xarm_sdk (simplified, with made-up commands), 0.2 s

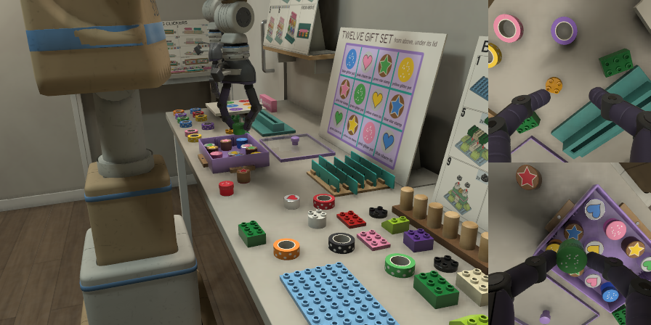R 269 -29 106, 0 0 -100, -64 77 0, 25, tips 0 -19 146, 0 22 146. L 307 329 121, 0 0 -100, 66 75 0, 38, tips 0 27 146, 0 -27 147. Base. Camera 28 -1008 363, 23 92 -33, 96 -26 -5
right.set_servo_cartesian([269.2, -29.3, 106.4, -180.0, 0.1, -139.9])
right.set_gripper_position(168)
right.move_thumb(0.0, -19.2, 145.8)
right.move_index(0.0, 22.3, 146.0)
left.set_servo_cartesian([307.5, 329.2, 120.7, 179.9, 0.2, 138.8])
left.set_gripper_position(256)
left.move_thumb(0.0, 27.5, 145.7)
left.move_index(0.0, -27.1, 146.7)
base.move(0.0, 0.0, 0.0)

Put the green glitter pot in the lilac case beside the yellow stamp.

right.set_servo_cartesian([269.5, -30.1, 106.3, -180.0, 0.1, -139.9])
right.set_gripper_position(69)
right.move_thumb(0.0, -8.8, 142.1)
right.move_index(0.0, 6.3, 140.6)
left.set_servo_cartesian([307.8, 328.3, 120.9, 179.9, 0.2, 138.7])
left.set_gripper_position(257)
left.move_thumb(0.0, 26.8, 145.7)
left.move_index(0.0, -27.2, 146.6)
base.move(-2.4, 43.0, 0.0)
